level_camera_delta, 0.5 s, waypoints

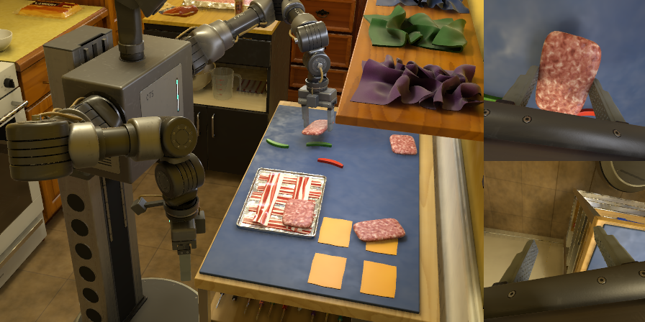R -110 803 948, 0 100 0, -15 0 99, 80. L 250 850 1661, 10 99 -6, 85 -11 -51, 71. Base. Camera 916, 1 51 86, 100 -1 0

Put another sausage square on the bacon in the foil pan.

R500500500 L400499325503475508497 B500500500
